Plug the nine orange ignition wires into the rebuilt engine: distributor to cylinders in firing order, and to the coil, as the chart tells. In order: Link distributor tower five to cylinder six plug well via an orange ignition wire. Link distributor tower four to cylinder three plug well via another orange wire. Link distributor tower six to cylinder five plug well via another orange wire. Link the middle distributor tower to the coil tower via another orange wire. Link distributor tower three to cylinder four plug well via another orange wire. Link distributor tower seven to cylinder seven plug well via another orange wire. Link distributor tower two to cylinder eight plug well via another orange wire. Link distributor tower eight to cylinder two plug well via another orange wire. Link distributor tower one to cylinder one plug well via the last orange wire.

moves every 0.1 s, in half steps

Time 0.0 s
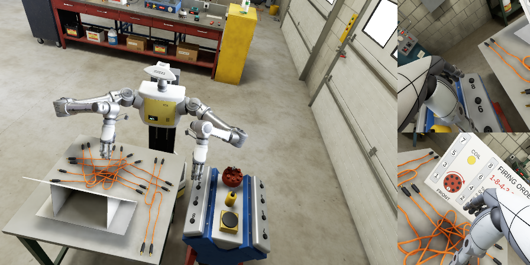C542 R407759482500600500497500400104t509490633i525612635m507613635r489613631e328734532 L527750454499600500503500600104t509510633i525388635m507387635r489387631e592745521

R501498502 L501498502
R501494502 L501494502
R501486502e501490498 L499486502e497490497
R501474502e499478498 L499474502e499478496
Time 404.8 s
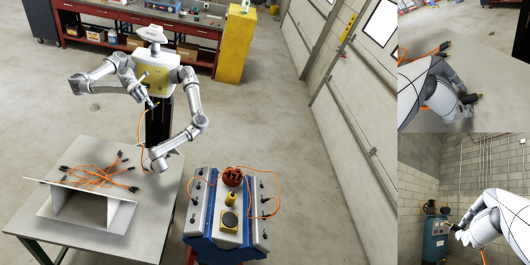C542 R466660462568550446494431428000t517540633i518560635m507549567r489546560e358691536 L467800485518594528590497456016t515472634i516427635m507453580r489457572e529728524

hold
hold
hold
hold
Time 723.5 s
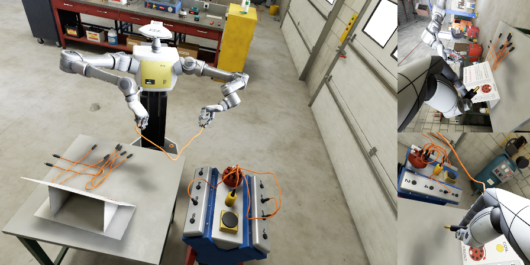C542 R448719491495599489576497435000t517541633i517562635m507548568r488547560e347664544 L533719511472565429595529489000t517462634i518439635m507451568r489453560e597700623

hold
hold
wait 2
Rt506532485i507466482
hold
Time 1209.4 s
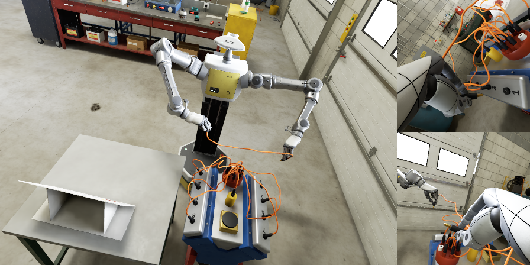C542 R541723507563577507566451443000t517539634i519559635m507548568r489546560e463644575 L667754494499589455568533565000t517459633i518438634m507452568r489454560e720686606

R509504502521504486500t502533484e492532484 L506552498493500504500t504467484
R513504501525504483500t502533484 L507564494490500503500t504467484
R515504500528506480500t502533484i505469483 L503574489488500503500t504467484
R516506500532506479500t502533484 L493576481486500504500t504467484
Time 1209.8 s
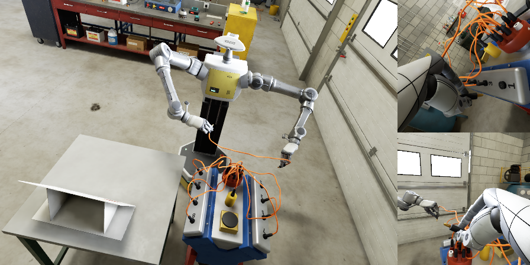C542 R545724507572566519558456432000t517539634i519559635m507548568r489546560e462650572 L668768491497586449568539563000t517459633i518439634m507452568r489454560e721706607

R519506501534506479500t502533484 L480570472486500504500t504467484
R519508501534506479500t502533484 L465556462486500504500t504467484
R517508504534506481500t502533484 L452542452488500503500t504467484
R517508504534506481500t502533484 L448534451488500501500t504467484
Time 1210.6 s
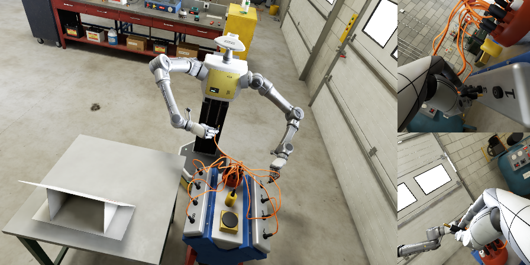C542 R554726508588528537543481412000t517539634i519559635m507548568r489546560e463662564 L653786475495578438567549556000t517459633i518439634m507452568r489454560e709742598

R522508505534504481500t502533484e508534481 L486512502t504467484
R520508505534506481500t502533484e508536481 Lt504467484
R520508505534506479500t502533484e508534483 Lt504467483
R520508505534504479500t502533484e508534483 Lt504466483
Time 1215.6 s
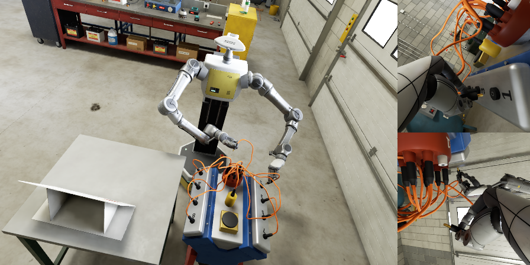C542 R589750505527446420587549496000t517539633i518559635m507548568r489546560e478726555 L652788475495578438566549556001t517461634i517437635m507452568r489454560e707745597

R514508498531502475500t504533484e515520500 Lt505463482
R512510497531502475500t504533484 Lt505463482
R512508499531502477500t504533484 Lt505463482
R512506499531502477500t504533484 Lt505463482
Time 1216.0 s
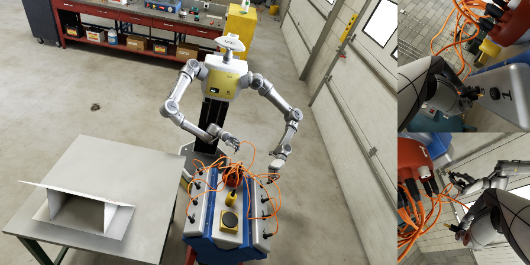C542 R592753503518462409594534505000t517539633i518559635m507548568r489546560e480730555 L652788475495578438566549556001t517461634i517437635m507452568r489454560e707745597

R511506495531504475500t504533484 Lt505463482
R508504492531504475500t504533484e511518503 Lt505463482
R507500488531504475500t504533484e509510502 Lt505463482
R505498486531502475500t504533484e505510503 Lt505463482
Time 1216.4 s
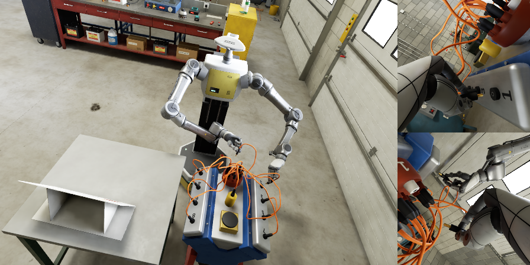C542 R594755501510482402598516508000t517539633i518559635m507548568r489546560e482734556 L652787475495578438566549556001t517461634i517437635m507452568r489454560e707745597

R502496483530502474500t504533484e503510503 Lt505463482
R499496482528504474500t504533484 Lt505463482
R499496480529504476500t504533484 Lt505463482
R498504484524502479500t504533484 Lt505463482
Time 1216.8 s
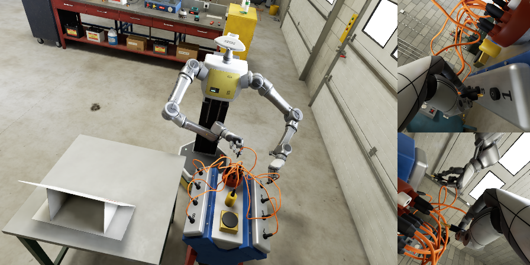C542 R594756497507500400600498507000t517539633i518559635m507548568r489546560e482736557 L652787475495578438566549556001t517461634i517437635m507452568r489454560e707745597

R497514490517502485500t504533484 Lt505463482
R499520496510502491500t505533484 Lt505463482
R500518500t505533484 Lt505463482
R499512502t505533484 Lt505463482
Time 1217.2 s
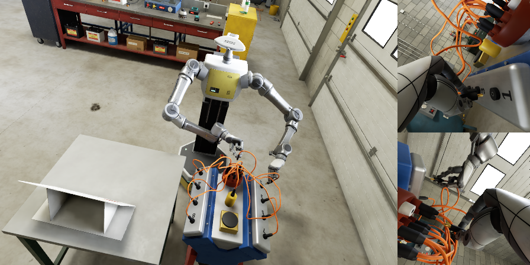C542 R594760495506511401599488505000t517539633i518559635m507548568r489546560e482740559 L652788475495578438566549556001t517461634i517437635m507452568r489454560e707745597

R499504502t505533484 Lt505463482
Rt505533484 Lt505463482
R499498502t505533484 Lt505463482
Rt505533484 Lt505463482
Rt505533484 Lt505463482
Rt505533484 Lt505463482
R496498501t505533484 Lt505463482
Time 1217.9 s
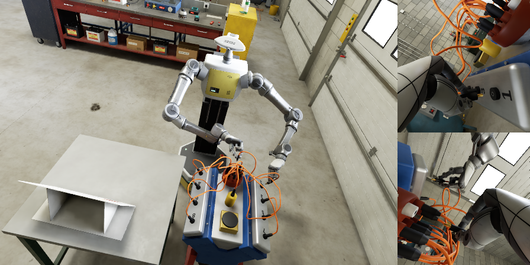C542 R594761495506511401599489505000t517539633i518559635m507548568r489546560e482741559 L652788475495578438566549556001t517461634i517437635m507452568r489454560e707745597

Rt505533484 Lt505463482
Rt505534484 Lt505463482
Rt505534484 Lt505463482
Rt505533484 Lt505463482
Rt505533484 Lt505463482
Rt505533484 Lt505463482
Rt505533484 L497498503t505463482
R499504502t505533484 L494502502t505463482
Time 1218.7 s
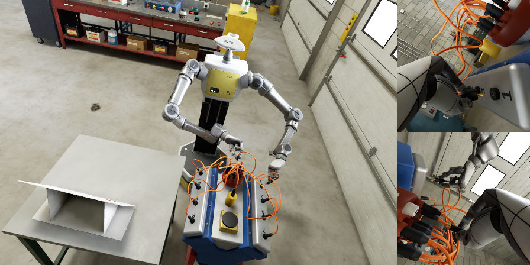C542 R594761494506511401599489505000t517539633i518559635m507548568r489546560e482741559 L652788475495578438566549556001t517461634i517437635m507452568r489454560e707745597

R499512502502500499500t505533484 L490506501501500498500t505463482
R499522502t505533484 L487512499503502495500t505463482
R499526502t505533484e505510503 L485516500t505463482
R497528503502500501500t505533484e505510503 L488516503501502498500t505463482
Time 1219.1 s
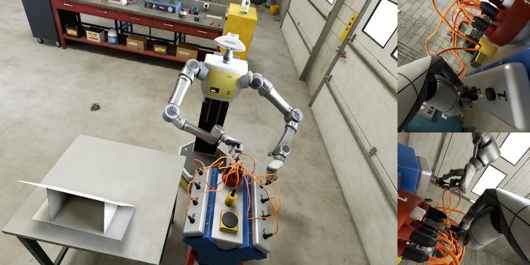C542 R594765494506512401599489505000t517539633i518559635m507548568r489546560e483743560 L650790474496579439568547556001t517461634i517437635m507452568r489454560e706745595

R499526502t505533484e505512505 L488512503t505463482
R499528502t505533484e506516507 L490506503t505463482
R499526502t505534484 L491506504t505463482
R499524504502500499500t505534484 L495504503t505463482
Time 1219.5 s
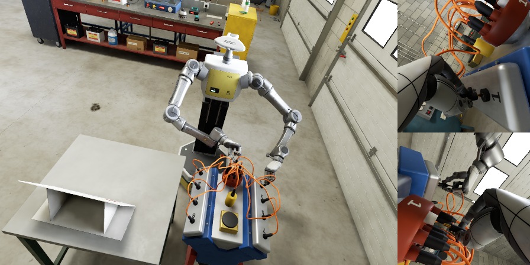C542 R594771494506513401599489504000t517538634i518560635m507548568r489546560e484746561 L648793475496579439568547556001t517461634i517437635m507452568r489454560e705747595

R499518502t506534484 L495502503t505463482
R499514502t506534484 Lt505463482
R499510502t506534484 Lt505463482
R497508503t506535483 Lt505463482
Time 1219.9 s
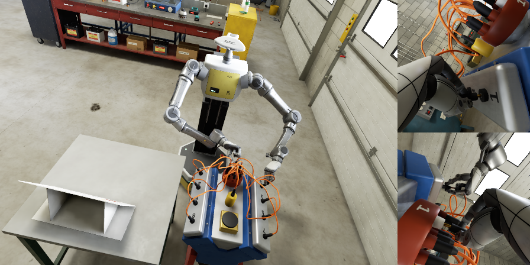C542 R594775495506513401599489504001t516538634i518561635m507548568r489546560e484748562 L648793475496579439568546556001t517462634i517437635m507452568r489454560e705747595

R496506501t506535483 Lt505463482
Rt506535483 Lt505463482
Rt506535483 L498500501t505463482
Rt506535483 Lt505463482
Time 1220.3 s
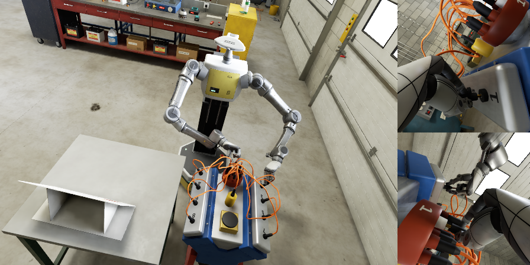C542 R594776495506514401599489504001t516537634i518561635m507548568r489546560e484749563 L648793475496579439569546556001t517462634i517437635m507452568r489454560e705747595

Rt506535483 Lt505463482
Rt506535483 Lt505463482
Rt506535483 Lt505463482
R501498502t506536483 Lt505463482
R501502502t506536483 L496502501t505463482
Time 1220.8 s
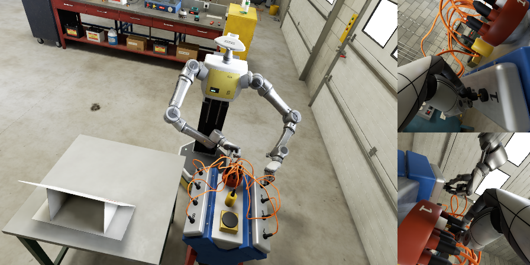C542 R594776495506514401599489504002t516537634i518561635m507548568r489546560e484749563 L648794475496579439569546556001t517462634i517437635m507452568r489454560e705747595

R499508502t506535483 L492508502t505463482
R499514502 L488512503t505463482
R499518502 L486514504t505463482
R498516501t506536483 L488514503t505463482
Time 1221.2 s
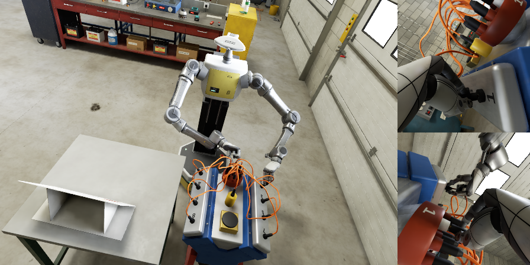C542 R594778495506513401599489504002t516537634i518561635m507548568r489546560e485750564 L647795475496579439569547556001t517462634i517437635m507452568r489454560e704749595

R498518501 L486516502t505463482
R500518500 L486518502t505463482
R500520500 L486518502t505463482
Lt505463482
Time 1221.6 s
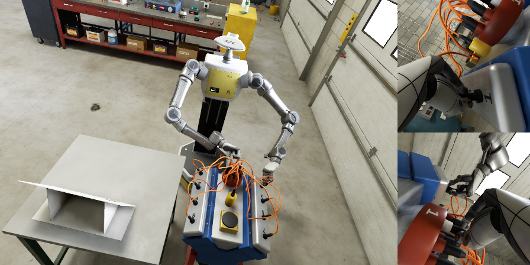C542 R594779495506512401599489504002t516537634i518561635m507548568r489546560e485751564 L646796475496579439568547556001t517462634i517437635m507452568r489454560e703751595

Rt504536483i506467482 Lt505463482
R498510501t504536483 L490510503t505463482
R498504501t504536483 L494506502t505463482
R498500501t504536483e501492496 L496500501t505463482
R498494501t504536483 L500496500t505463482
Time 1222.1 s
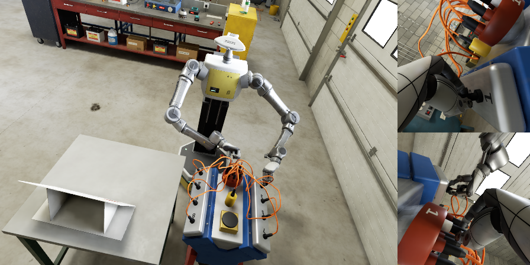C542 R594779495506513401599489504002t516537634i518561635m507548568r489546560e485751564 L646796475496579439569546556001t517462634i517437635m507452568r489454560e703750595

R499492502t504535484 L500494500t505463482
Rt504535484 Lt505463482
Rt504535484 Lt505463482
Rt504535484 Lt505463482
Rt504535484 Lt505463482
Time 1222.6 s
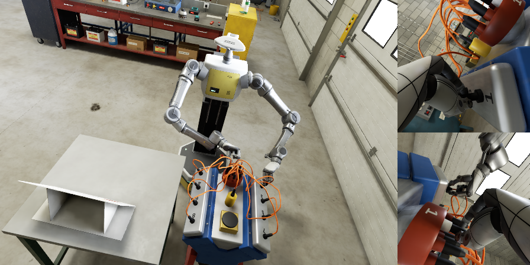C542 R594779495506514401599489504002t516537634i518561635m507548568r489546560e485750564 L646796475496580440569546556001t516462634i517437635m507452568r489454560e704749595

R499496502500500500500t504536483 Lt505463482
Rt504536483 Lt505463482
Rt504536483 Lt505463482
Rt504536483 Lt505463482
Rt502522492i503479491 Lt504465484i506532484
Rt500504499i500496499 Lt502479491i504520491m499500504r500501503
Rt500499500i500501500 Lt499500498i500500498m499501505r500501507
Lt498509500i498491500m499501510r500502510
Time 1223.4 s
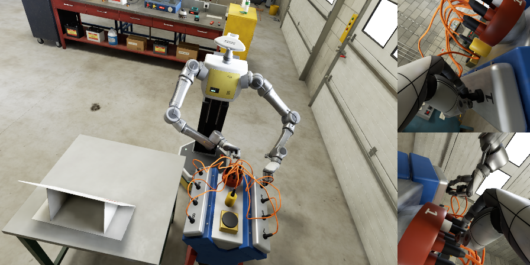C542 R594779495506514401599489504004t516535634i518562636m507548568r489546560e485750563 L646796475496579439568547556003t516463634i518436635m507452571r489455563e703749595

Ri500501500 Lt498510500i497490500m500501505r500502507
Rt500500499 Lt498509500i498489501m500500503r500501504
Rt499497499i499504499 Lt499504500i499496501m500500502
R499500502t499494499i499509499m500500502r500498504 Lt500500501i500500501
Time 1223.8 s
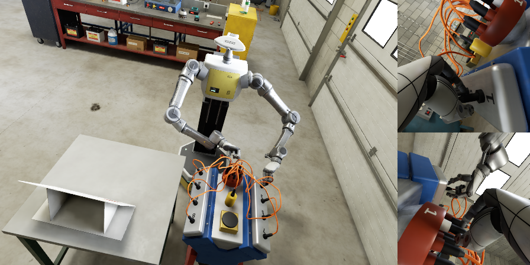C542 R594778495506514401599489504007t516533634i518564635m507548568r489546560e485750563 L646795475496579439568547556018t515473634i516425635m507453577r489456571e704749595

Rt499493500i498510500m500499508r500499506 Lt500499500i500502500m500500502
Rt499496501i499506501m500499506r500499506 Lm500500502
Rt500499501m500497506r500499506 Lt500499500
Rt500501500m500498504r500499505
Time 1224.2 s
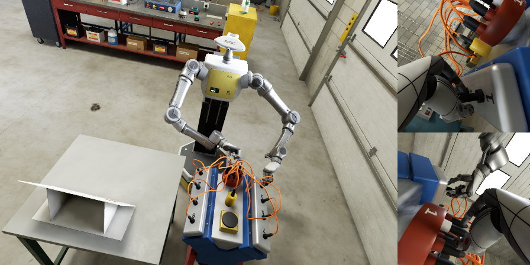C542 R594779495506514401599489504017t515527634i516573636m507547574r489544567e485750563 L646795475496579439568547556016t515472634i516427635m507454579r489456571e704749595

Rm500499504r500499504 Lm500499501
Rt500501500
R497496505 L499496504
R499494511m500501502r500500501 L498494509
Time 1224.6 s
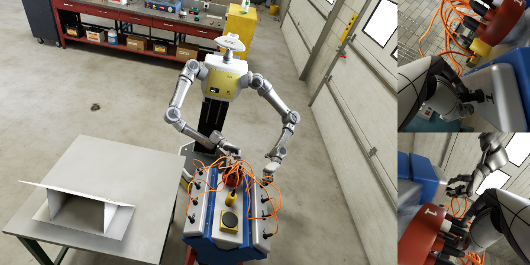C542 R594778495506514401599489504015t515528634i517573636m507545578r489543571e485750563 L646795475496579439568547556015t515471635i516427635m507453580r489456571e704749595

R499490519 L496488516
R498486532 L494482526
R497480542m499501501 L495474536
R497470550 L499466544
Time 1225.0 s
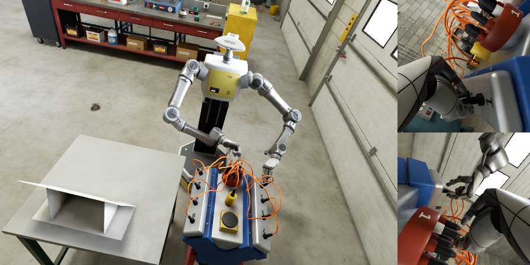C542 R594775502506514401599489504015t515529634i517573636m507546580r489544572e483750564 L646791480496579439568547556015t515471635i516427635m507453580r489456571e706747598

R494456555e483486496 L503456551
R488444557e480476493 L508448556
R483434554e475472492 L513438557
R479426553e473468492 L515432558
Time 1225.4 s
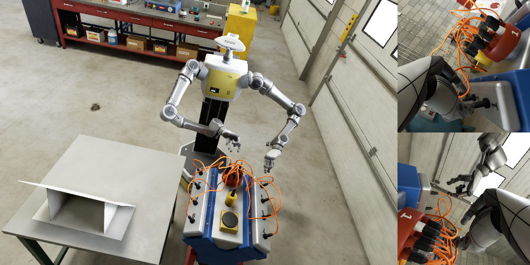C542 R591764513506514401599489505015t515529634i517573636m506547580r489544572e478746563 L648780492496579439568547556015t515471635i516427635m507453580r489456571e713739606

R476422552e473466492 L513428559
R476420550e477464491 L513424559
R478430543e481470492 L515424558
R483448531e488476493 L515426556
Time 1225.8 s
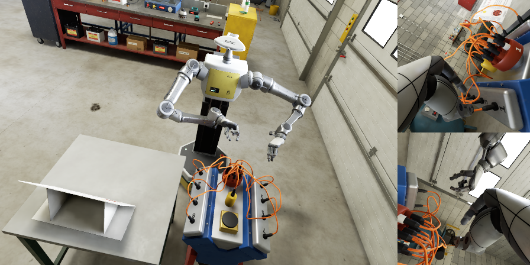C542 R587749522506514401599489505015t515529634i517573636m506547580r489544572e473739562 L651765504496579439569547556015t515471635i516427635m507453580r489456571e720724616

R489468520e495484495 L513434548
R494486510 L509452535
L504470522
R499498502 L501486510
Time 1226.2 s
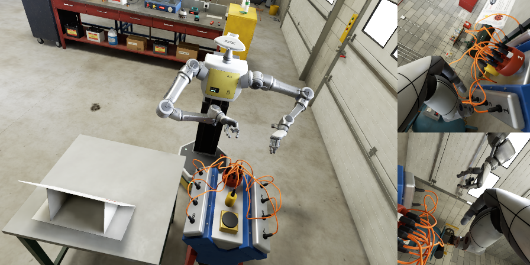C542 R586747524506514401599489504015t515529634i517573636m506547580r489544572e472737561 L652756510496579439569546556015t515471635i516427635m507453580r489456571e723714622

hold
hold
hold
R499498502
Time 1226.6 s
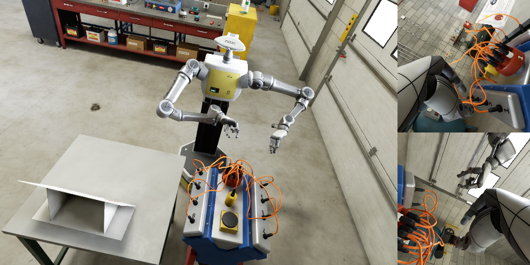C542 R586747524506514401599489504015t515529634i517573636m506547580r489544572e472737561 L652756510496579439569546556015t515471635i516427635m507453580r489456571e723713623

hold
hold
hold
hold
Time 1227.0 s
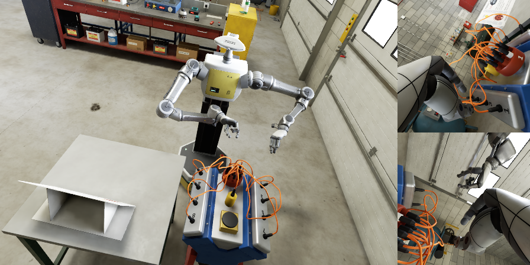C542 R586747524506514401599489504015t515529634i517573636m506547580r489544572e472737561 L652756510496579439569546556015t515471635i516427635m507453580r489456571e723713623

done
